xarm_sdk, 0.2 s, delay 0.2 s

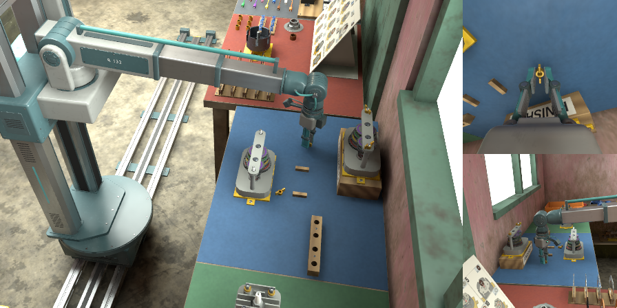R 848 -17 29, 0 0 -100, 46 89 0, 15. Camera 788 -1183 1134, -12 69 -72, 99 17 0
arm.set_servo_cartesian([847.9, -17.5, 29.5, -179.9, 0.2, 152.5])
arm.set_gripper_position(130)

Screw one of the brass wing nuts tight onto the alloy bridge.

arm.set_servo_cartesian([800.7, -43.0, 109.7, -180.0, 0.3, 155.2])
arm.set_gripper_position(50)
